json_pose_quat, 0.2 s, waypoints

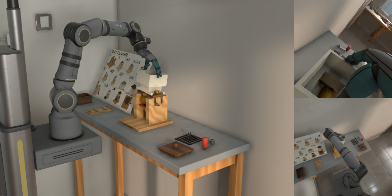R 480 -28 235, 14 3 -99, 2 -100 -2, 81, tips 12 -15 101, 18 94 102, 3 93 103. Base. Camera -492 -1412 610, 54 79 -28, 83 -56 -1
{"arm": {"position": [0.480, -0.028, 0.235], "rotation": [0.013, -0.997, -0.008, -0.070], "gripper": 0.081, "thumb": [0.012, -0.015, 0.101], "index": [0.018, 0.094, 0.102], "middle": [0.003, 0.093, 0.103]}, "base": [0.000, 0.000, 0.000]}

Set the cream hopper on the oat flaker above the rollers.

{"arm": {"position": [0.478, -0.028, 0.232], "rotation": [0.010, -0.997, -0.008, -0.074], "thumb": [0.013, 0.008, 0.106], "index": [0.017, 0.077, 0.107], "middle": [0.003, 0.086, 0.104]}}
